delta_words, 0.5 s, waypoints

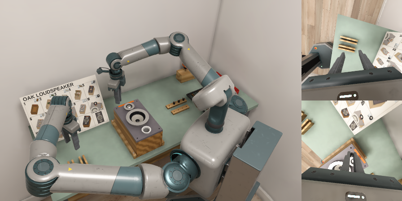R -160 985 1068, 1 100 0, 25 0 97, 12. L -356 1003 779, 0 100 0, -80 0 60, 56. Base. Camera 1990, 1 68 74, 100 -2 0

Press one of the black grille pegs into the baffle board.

R left 10 down 28 near 4 tipleft 1 close 12 L right 1 away 1 tipaway 0 B500500500
